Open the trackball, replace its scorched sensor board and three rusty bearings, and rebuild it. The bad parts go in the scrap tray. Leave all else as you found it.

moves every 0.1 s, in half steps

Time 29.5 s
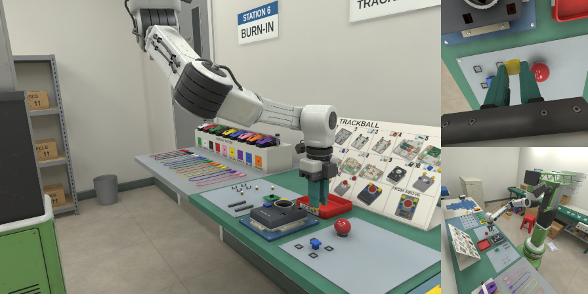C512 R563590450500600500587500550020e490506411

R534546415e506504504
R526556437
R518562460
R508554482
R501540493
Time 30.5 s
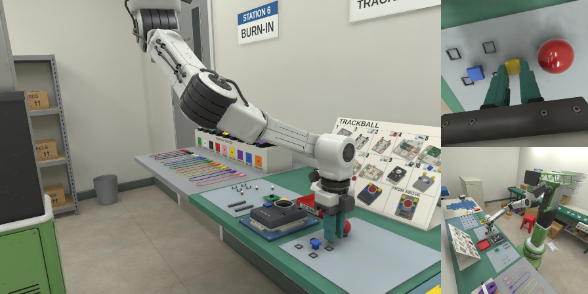C512 R567606438500600500587500550020e492512416

hold
hold
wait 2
R500486500
R499470503
R493452514e492474482
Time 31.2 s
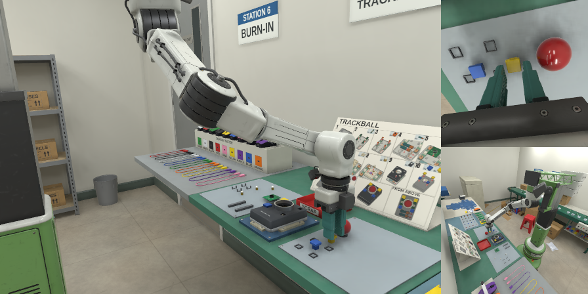C512 R567603438500600500587500550027e492511415

R485444532e492472480
R472444557e487482484
R463452578e487494490
R455464590e493504499
R455474595e498512505
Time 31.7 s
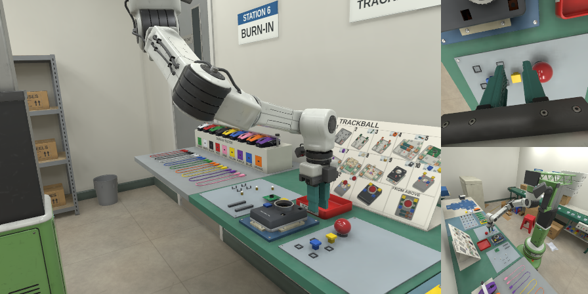C512 R560591454500600500586500550027e489507411

R454482597e503518512
R454488599e509522518
R453496600e512530523
R454504597e514534529
R459518584e511538532
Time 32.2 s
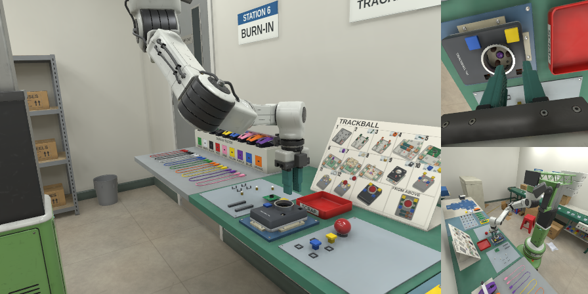C512 R549588477500600500587500550027e492514417

R467532566e509536531
R481540538
R493538514
R500530500
R500522500502500499483
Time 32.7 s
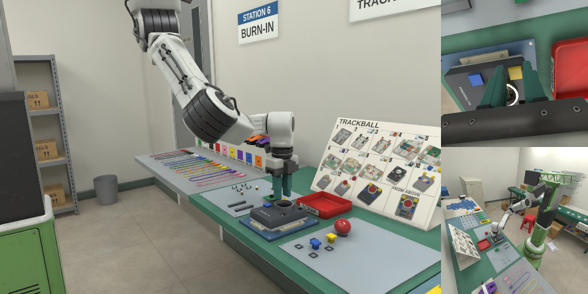C512 R544596488500600500587500550027e493521422

R500512500
R500506500
hold
hold
hold
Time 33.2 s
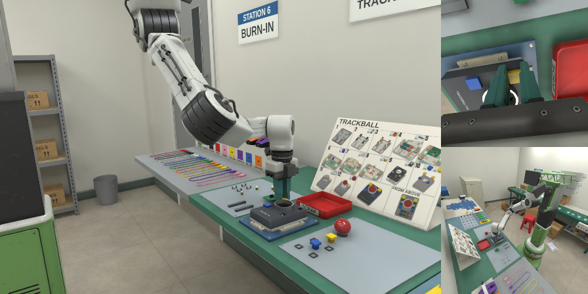C512 R544599488500600500587500550020e492522422

hold
R500490500
R500480500
R499460498
R502448495
R514450470e503466477
